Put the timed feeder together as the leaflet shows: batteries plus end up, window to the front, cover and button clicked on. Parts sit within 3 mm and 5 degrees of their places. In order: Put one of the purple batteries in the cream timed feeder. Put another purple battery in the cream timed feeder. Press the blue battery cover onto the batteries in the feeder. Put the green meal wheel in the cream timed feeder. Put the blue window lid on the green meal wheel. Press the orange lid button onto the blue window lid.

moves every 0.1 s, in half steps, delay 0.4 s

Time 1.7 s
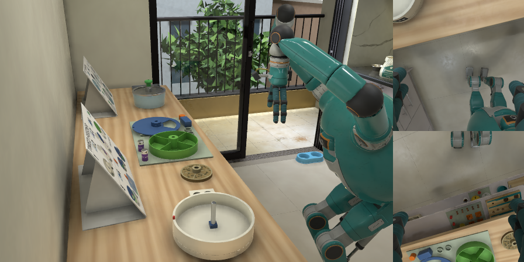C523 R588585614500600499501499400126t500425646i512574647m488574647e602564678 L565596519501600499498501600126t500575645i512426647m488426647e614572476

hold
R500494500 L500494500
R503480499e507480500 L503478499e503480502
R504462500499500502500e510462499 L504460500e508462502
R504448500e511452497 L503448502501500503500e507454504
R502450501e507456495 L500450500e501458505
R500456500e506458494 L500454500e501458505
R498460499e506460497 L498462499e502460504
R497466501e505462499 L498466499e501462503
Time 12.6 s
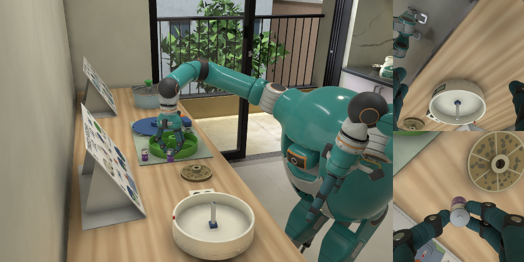C523 R478640532499600501596501471017t500482645i512517647m488515646e504581604 L574614419482597513443500418126t500575645i512426647m488426647e655578396

R560502408500468500500e489504411
R548502426500476500500e496502428
R532502454498484499500e500498452
R514498480e500500484
Re500500496
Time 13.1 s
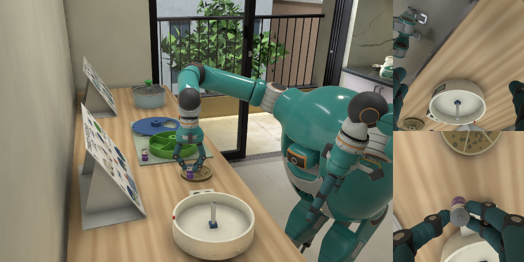C523 R496640504500600500600500510017t500482645i512517647m488515646e498581581 L574614419482597513443500418126t500575645i512426647m488426647e655578396

hold
hold
R498502499
R498506496
R497508494503500499500
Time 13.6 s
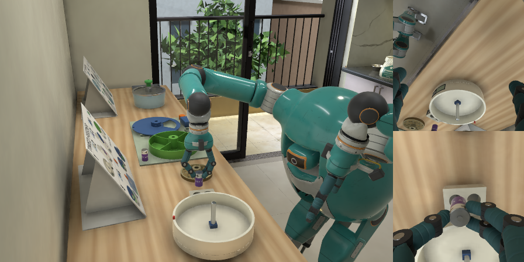C523 R502641496500600500598500519017t500482645i512517647m488515646e498581570 L574614419481597513443500418126t500575645i512426647m488426647e655578396

R497510494
R497510494
R498510496
R498508496501500498500
R496508495
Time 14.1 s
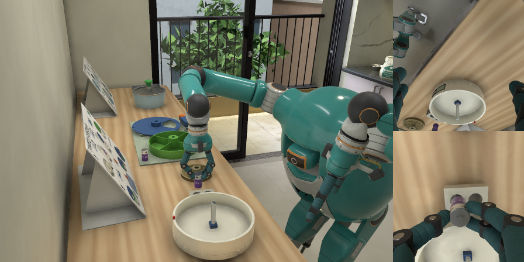C523 R501642495500600501598499519017t500482645i512517647m488515646e497582569 L574614419482597513443500418126t500575645i512426647m488426647e655578396

R498510496
R501512498
R502512501
R500510500
R500510500
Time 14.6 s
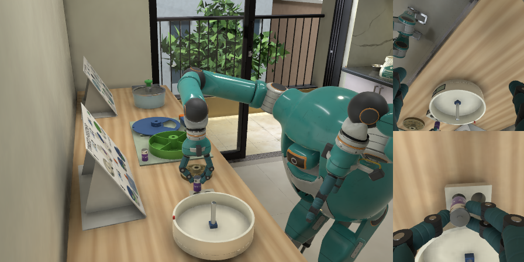C523 R500645493501600501598499519017t500482645i512517647m488515646e497583567 L574614419481597513443500418126t500575645i512426647m488426647e655578396

R500512500
R500512500
R500510500
R500510500
R500512500
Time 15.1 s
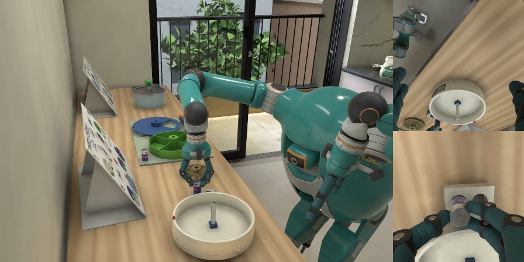C523 R501648493501600501598499519017t500482645i512517647m488515646e497585567 L574614419481597513443500418126t500575645i512426647m488426647e655578396

R500512500
R500510500
R500510500
R500512500
R500512500
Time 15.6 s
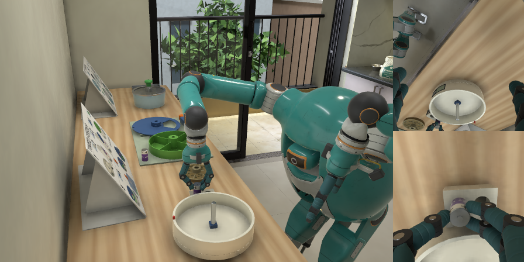C523 R500651494501600501598499519017t500482645i512517647m488515646e496586567 L574614419481597513443500418126t500575645i512426647m488426647e655578396

R500510500
hold
hold
R500502500t500510497i500491497m500493498
Rt500504499i500496499m500497499
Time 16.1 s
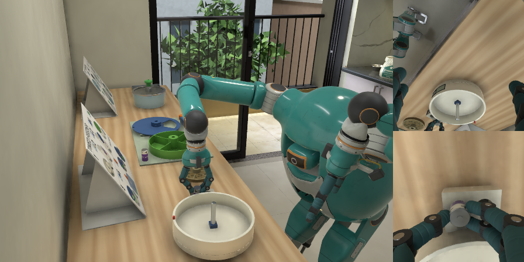C523 R500654493501600501598499519017t500482645i512517647m488515646e496588567 L574614419481597513443500418126t500575645i512426647m488426647e655578396

Rt500499500i500501500m500501500
Rt500498500i500502500m500502500
Rt500497500i500503500m500503500
Rt500496500i500504500m500504500
hold
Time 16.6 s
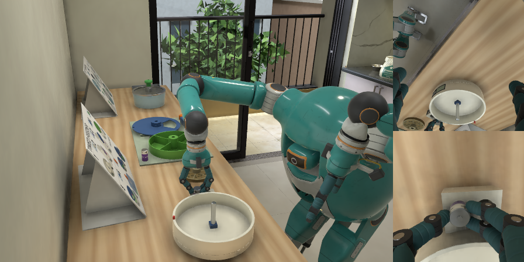C523 R500654493501600501598499519018t500482646i512517647m488516647e496588567 L574614419481597513443500418126t500575645i512426647m488426647e655578396

Rm500503500
R500496500
R500476500
R497454505t500498500i500502500m500503500
R475452532502498501500t500497500i500503500m500504500e502474532
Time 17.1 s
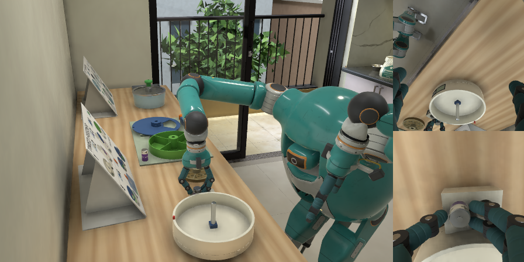C523 R500655493501600501598499519027t500477646i512522647m488520647e496589567 L574614419482597513443500418126t500575645i512426647m488426647e655578396

R453464561500496500500m500503500e504478560
R438480582500496500500
R432494590500494500500
R430500589500494500500
R430502589499494502500e514502575
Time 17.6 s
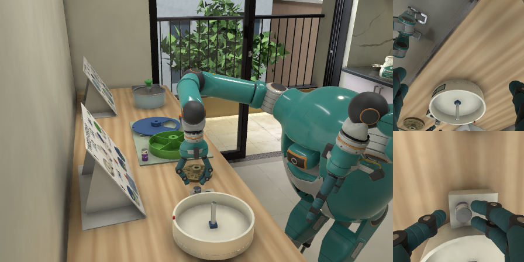C523 R497646498501600502598499520032t500475646i512524647m488524647e497585570 L574614419481597513443500418126t500575645i512426647m488426647e655578396

R431502592499494502500e517500570
R431500592500494500500e518502561
R429500591500494500500e519502555
R430500589499494502500e517504547
R430500589499494502500e515504539
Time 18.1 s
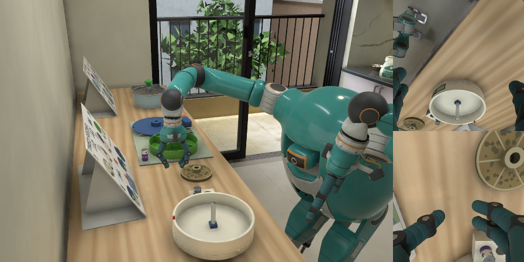C523 R479645522500600501597499525034t500474646i512525647m488525647e499585591 L574614419481597513443500418126t500575645i512426647m488426647e655578396

R431502592500494500500e514500531
R432502590502494501500
R434500586501494503500
R443500574
R456500555499498502500
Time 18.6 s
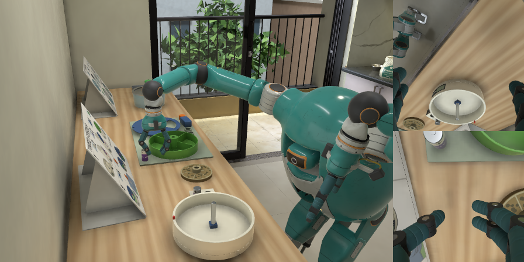C523 R460645547501600500595499531034t500474646i512525647m488525647e504585606 L574614419481597513443500418126t500575645i512426647m488426647e655578396

R476500530500498500500
hold
hold
hold
R504506500
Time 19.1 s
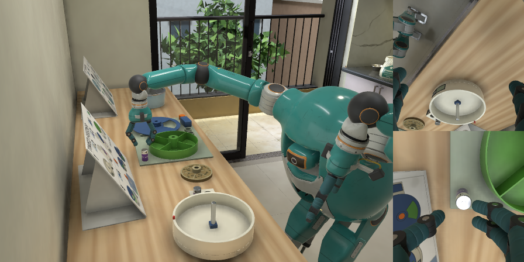C523 R445645566500600499594500534034t500474646i512525647m488525647e505587610 L574614419481597513443500418126t500575645i512426647m488426647e655578396

R509514501
R511522502
R508526502
R506530501
R503530499
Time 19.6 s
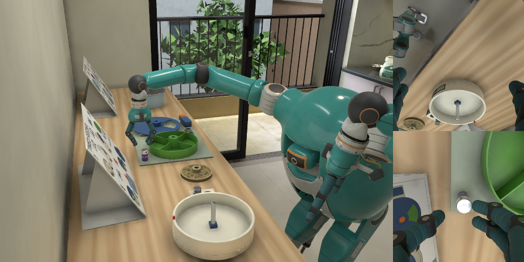C523 R445646567500600500594500535034t500474646i512525647m488525647e505587610 L574614419481597513443500418126t500575645i512426647m488426647e655578396

R502526501
R500518500
R500510500
hold
hold
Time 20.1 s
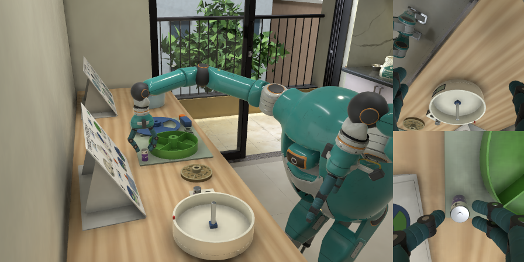C523 R447653567500600500594500535034t500474646i512525647m488525647e506589612 L574614419481597513443500418126t500575645i512426647m488426647e655578396

Rt500505500i500495500m500496500
Ri500494500m500495500
Rt500506500i500494500m500495500
Rt500506500i500494500m500495500
Rt500506500i500494500m500495500
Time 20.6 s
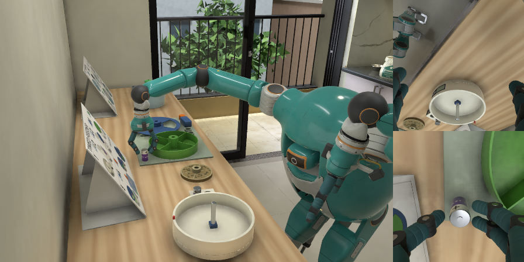C523 R447655567500600500594500535034t500474646i512525647m488525647e506590612 L574614419481597513443500418126t500575645i512426647m488426647e655578396

Rt500506500i500494500m500495500
Rt500502499i500498499m500499499
Rt500506497i500494497m500496498
Rt500511495i500491496m500492497
Rt500515494i500488496m500490497
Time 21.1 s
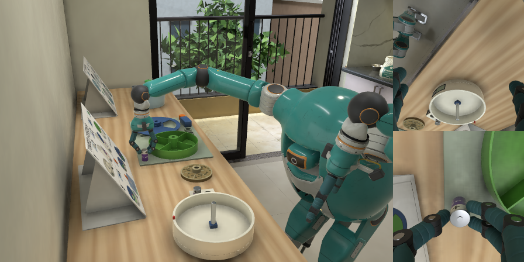C523 R447655567500600500594500535019t500481646i512518648m488518647e506590612 L574614419481597513443500418126t500575645i512426647m488426647e655578396

Rt500514495i500489496m500490497
Rt500513495
hold
hold
R500472500
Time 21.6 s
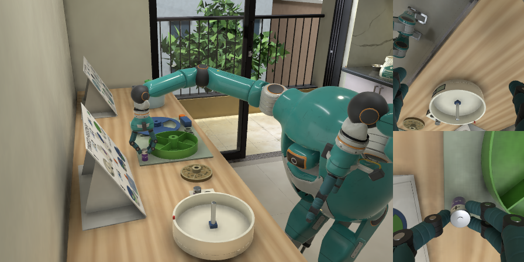C523 R447655567500600500594500535017t500483645i512517647m488517646e506590612 L574614419481597513443500418126t500575645i512426647m488426647e655578396

R505444496500498500500
R525436473500492500500e505472499
R548446445500486500500
R566464423500482500500
R576484412500478500500
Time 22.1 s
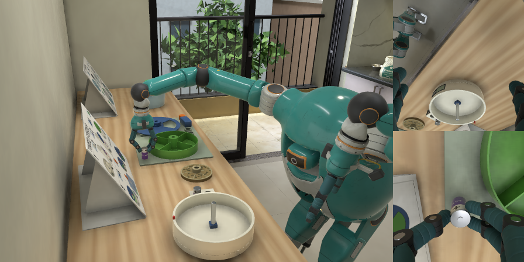C523 R447651567500600500594500535017t500483645i512517647m488517646e506590612 L574614419482597513443500418126t500575645i512426647m488426647e655578396

R580492410500476500500
R580492410500476500500e485492466
R580492410501474498500e484490460
R580492410499474497500e481490449
R578492409498474499500
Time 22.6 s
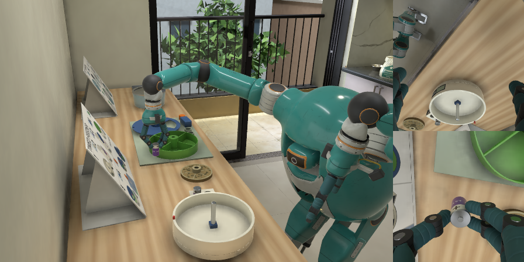C523 R462641549499600500587501549017t500483645i512517647m488517646e506585611 L574614419482597513443500418126t500575645i512426647m488426647e655578396

R580494410500474500500
R580492410500474500500
R580494410499476497500e484490419
R578496409499476497500
R575498414498478499500
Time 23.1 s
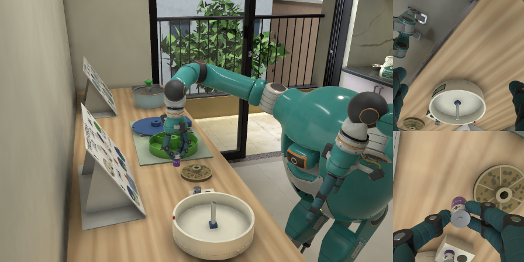C523 R484639524499600500573500569017t500483645i512517647m488517646e502583599 L574614419482597513443500418126t500575645i512426647m488426647e655578396

R562506430500484500500
R546510448500490500500
R523508472498494499500
R508502491
hold
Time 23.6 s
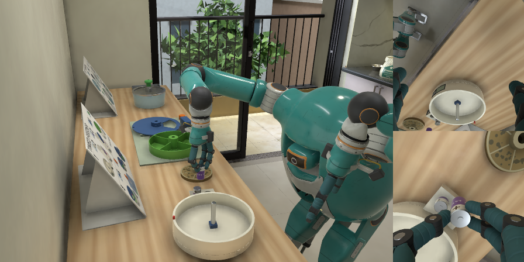C523 R505638500500600500556500583017t500483645i512517647m488517646e498581577 L574614419482597513443500418126t500575645i512426647m488426647e655578396

hold
hold
R500504500
R498510499
R498512499
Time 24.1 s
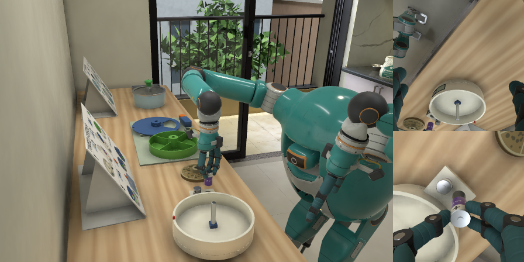C523 R510640495500600500553500585017t500483645i512517647m488517646e497582569 L574614419482597513443500418126t500575645i512426647m488426647e655578396

R498510499501500498500
R500510500
R500512500e503498499
R500512500
R500510500
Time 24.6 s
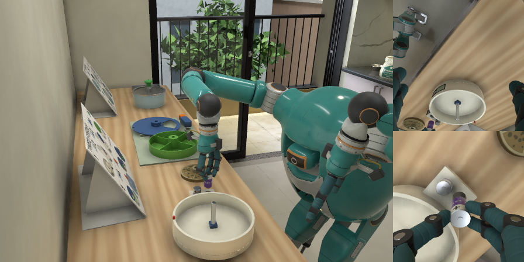C523 R509642495500600500553500585017t500483645i512517647m488517646e497583569 L574614419481597513443500418126t500575645i512426647m488426647e655578396

R500510500
R500510500
R500510500
R500512500
R500512500
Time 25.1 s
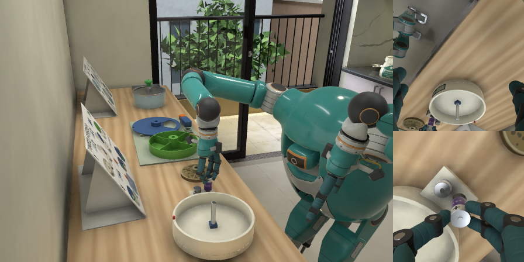C523 R509645495501600500553499585017t500483645i512517647m488517646e497584569 L574614419481597513443500418126t500575645i512426647m488426647e655578396

R500510500
R500510500
R500512500
R500512500
R500510500
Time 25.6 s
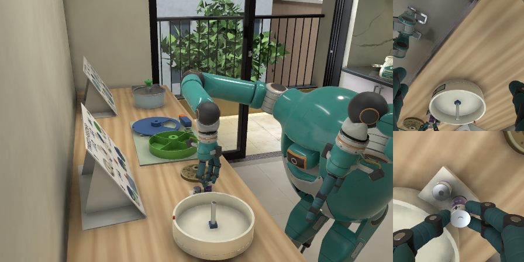C523 R509648495501600500553499585017t500483645i512517647m488517646e497586569 L574614419481597513443500418126t500575645i512426647m488426647e655578396

R500510500
R500512500
R500512500
R500512500
R500512500
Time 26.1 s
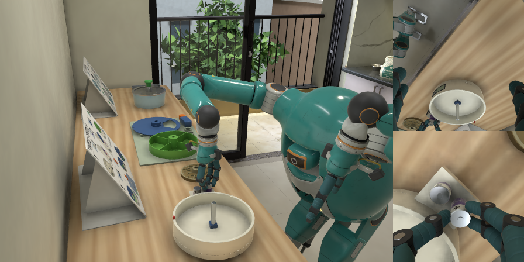C523 R509651495501600500553499585017t500483645i512517647m488517646e496587568 L574614419481597513443500418126t500575645i512426647m488426647e655578396

R500510500
R500506500
hold
hold
R502502501501500498500t500508497i500493498m500494498
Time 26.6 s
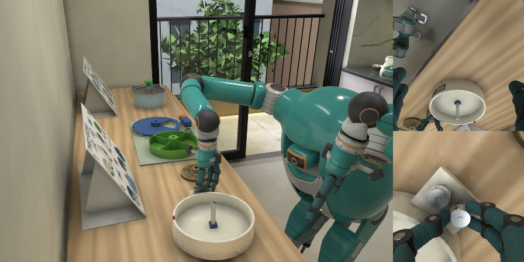C523 R509654495501600500553499585017t500483645i512517647m488517646e496589568 L574614419481597513443500418126t500575645i512426647m488426647e655578396

Rt500501500i500499500m500499500
Rt500499500i500501500m500501500
Rt500498500i500503500m500503500
Rt500497500i500504500m500504500
R500502500t500497500i500504500m500504500
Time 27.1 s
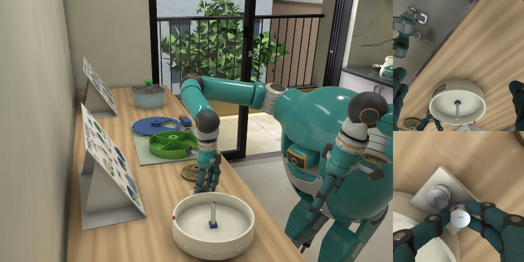C523 R509654495501600500553499585017t500483645i512517647m488517646e496589568 L574614419481597513443500418126t500575645i512426647m488426647e655578396

Rt500497500m500502500
hold
hold
hold
R499488502
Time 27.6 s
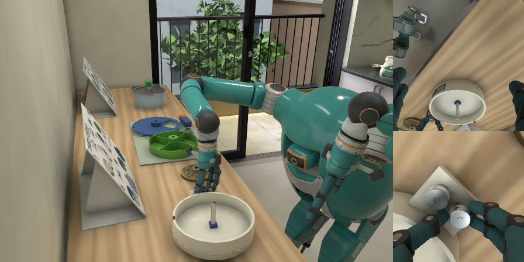C523 R509655495502600501553499585026t500479646i512521647m488522647e496590568 L574614419482597513443500418126t500575645i512426647m488426647e655578396

R498462503
R496446523500508500500t500494500i500506500m500506500
R491458567500522500500t500485500i500514500m500515500e505470570
R485476605500534500500t500478500i500522500m500522500e513474609
R481492623500540500500t500475500i500525500m500525500e521486623
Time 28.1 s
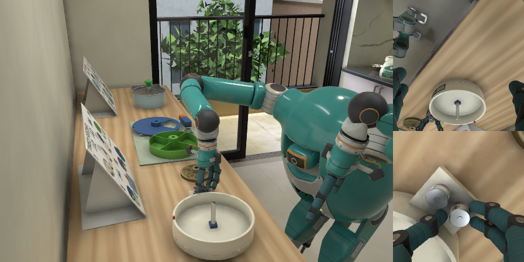C523 R509653495502600501553499585028t500477646i512522647m488522647e496589568 L574614419482597513443500418126t500575645i512426647m488426647e655578396

R482500626502542501500e531492629
R481498623502544501500i500510499
R483502624501544498500
R483502624501546498500
R481500623502548501500
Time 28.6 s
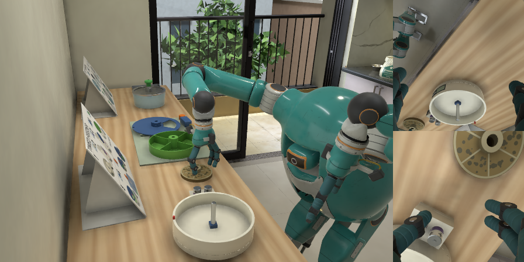C523 R506645518501600500573500568076t500453646i512546648m488546647e499583589 L574614419481597513443500418126t500575645i512426647m488426647e655578396

R481500623502550501500
R481502623503550499500
R482502626501552498500
R480500625500552500500
R481500623502552501500e593498554
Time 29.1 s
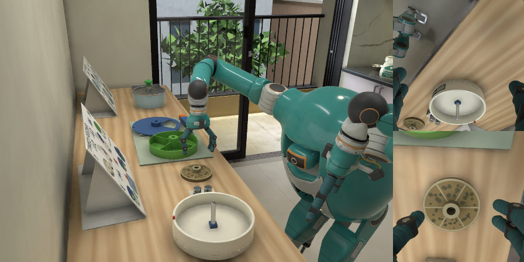C523 R501645552500600499595500530088t500447646i512552647m488552647e515582623 L574614419481597513443500418126t500575645i512426647m488426647e655578396

R481502623502552501500
R481502623502552501500
R482502626503550499500
R480500625503550499500e555500516
R480500625502550501500
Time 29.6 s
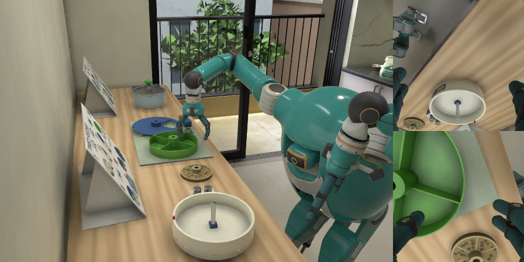C523 R496646586500600499598499482088t500447646i512552647m488552647e541580643 L574614419481597513443500418126t500575645i512426647m488426647e655578396

R481500623502548501500
R481502623502546501500
R480502625502544501500
R480502625502542501500e499504502
R481502623502540501500e488508500
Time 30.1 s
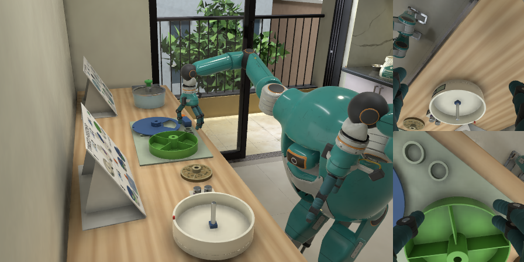C523 R491646621500600499579499439088t500447646i512552647m488552647e559580649 L574614419481597513443500418126t500575645i512426647m488426647e655578396

R482500614502534501500e480506498
R484500595503526499500e472504496
R488500565502518501500e479504497
R495502529
R499500506502502501500
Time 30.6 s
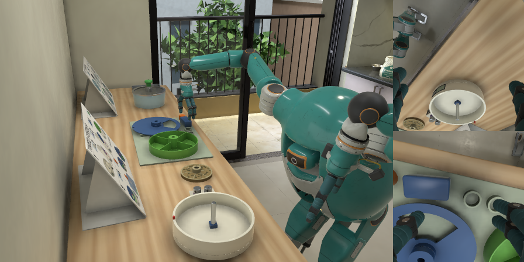C523 R486646655500600499549499413088t500447646i512552647m488552647e561579649 L574614419482597513443500418126t500575645i512426647m488426647e655578396

hold
hold
R503508499t500503500i500499500m500499500
R506516497t500507500i500496500m500496500
R507528495t500503500i500498500m500499500
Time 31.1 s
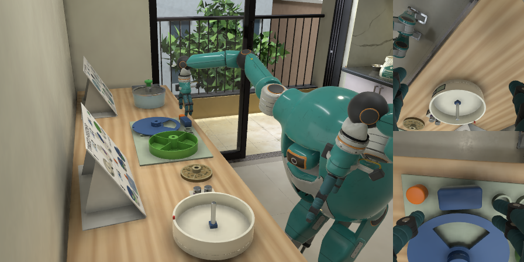C523 R485646666500600500539500408088t500447646i512552647m488552647e557580648 L574614419481597513443500418126t500575645i512426647m488426647e655578396

R506536497t500505500i500496500m500496500
R504540498t500497500i500501500m500501500
R501540498
R500534500500502500500
R500524500
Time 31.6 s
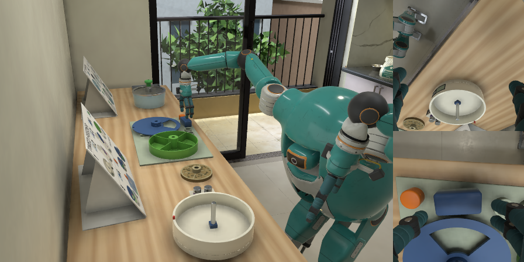C523 R486651665500600500539500408081t500451646i512549647m488550647e558580649 L574614419481597513443500418126t500575645i512426647m488426647e655578396

R500512500
hold
hold
Rt500505500i500496500m500496500
Rt500506500i500495500m500495500
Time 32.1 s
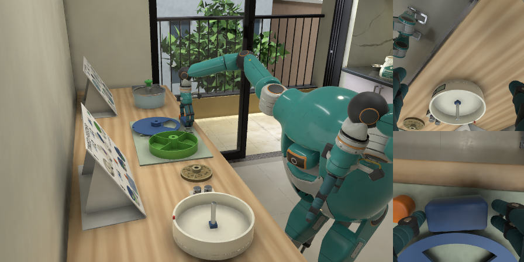C523 R486660665500600500538500408084t500449646i512550647m488550647e557581649 L574614419481597513443500418126t500575645i512426647m488426647e655578396

Ri500495500
Ri500495500m500495500
Ri500495500m500495500
Rt500496500i500495500m500495500
Rt500502500i500497500m500498500
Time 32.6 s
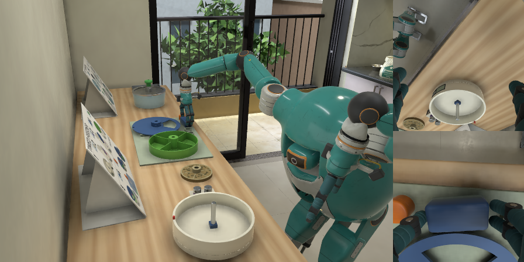C523 R486660665500600500538500408077t500453646i512547647m488547647e556581649 L574614419481597513443500418126t500575645i512426647m488426647e655578396

Rt500513499i500492500m500493500
Rt500523497i500487499m500487499
Rt500523496i500484498m500484498
Rt500524496i500480497m500481497
Rm500480497
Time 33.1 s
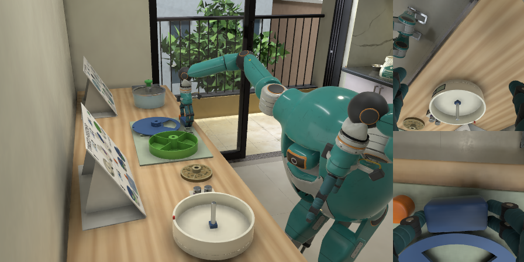C523 R486660665500600500538500408074t500452646i512543647m488543647e556581649 L574614419481597513443500418126t500575645i512426647m488426647e655578396

hold
hold
R500470500
R501442491500498500500
R505438456500490500500
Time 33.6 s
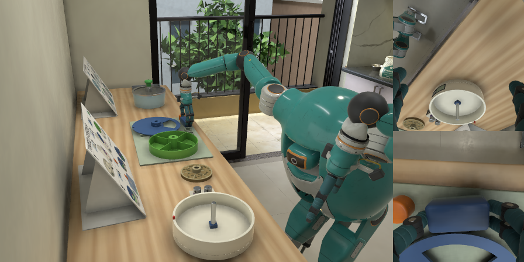C523 R486660665500600500538500408070t500456645i512543647m488543647e556581649 L574614419481597513443500418126t500575645i512426647m488426647e655578396

R509450417500482500500
R512470391500478500500e523496504
R516488377498476499500e512502503
R514496372498472499500
R515498375499472497500
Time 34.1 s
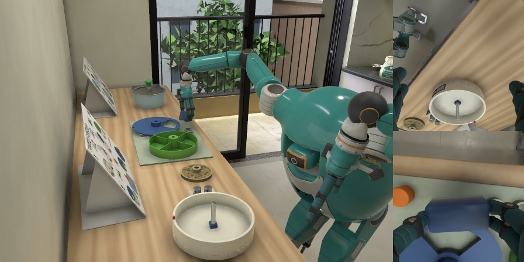C523 R487649659499600500543501410070t500456645i512543647m488543647e559580649 L574614419481597513443500418126t500575645i512426647m488426647e655578396

R515496375498472499500
R516498373498470499500e466504494
R514498372498468499500e454506492
R513496374498468499500e441506486
R515496375498468499500e431504479
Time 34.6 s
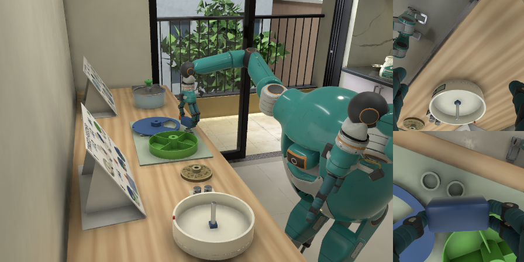C523 R491646626500600501563501423070t500456645i512543647m488543647e562578649 L574614419482597513443500418126t500575645i512426647m488426647e655578396

R515496375498468499500e422506471
R515496375498466499500
R513496374498466499500
R513498374498468499500
R513496374500468500500
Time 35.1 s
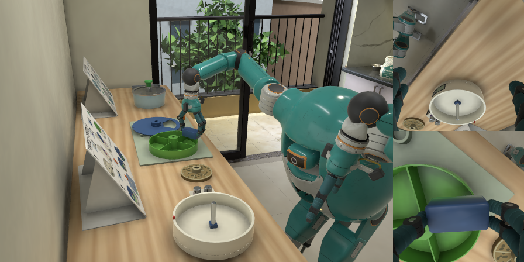C523 R494645591500600501583500445070t500456645i512542647m488543647e548579645 L574614419482597513443500418126t500575645i512426647m488426647e655578396

R513496374500468500500
R513496374498468499500e413504403
R515496375497470501500e423502393
R513496374497470501500e434502387
R513498374498472499500e443504379
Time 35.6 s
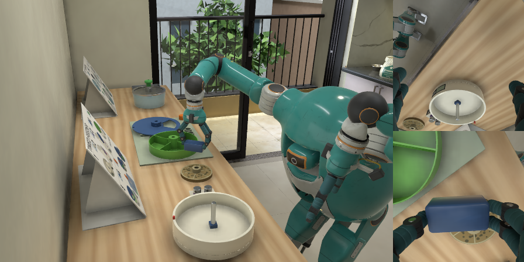C523 R498644557500600501596500473070t500456645i512542647m488543647e522582630 L574614419482597513443500418126t500575645i512426647m488426647e655578396

R513496374500472500500
R515496375499474502500
R515500379497476501500
R511504398497482501500
R508504423500486500500e497500426
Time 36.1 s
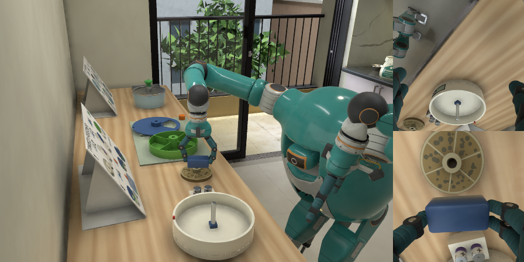C523 R502643522500600500600500501070t500456645i512542647m488543647e502583600 L574614419482597513443500418126t500575645i512426647m488426647e655578396

R504502461
R503502488
R500502500497500501500
hold
hold
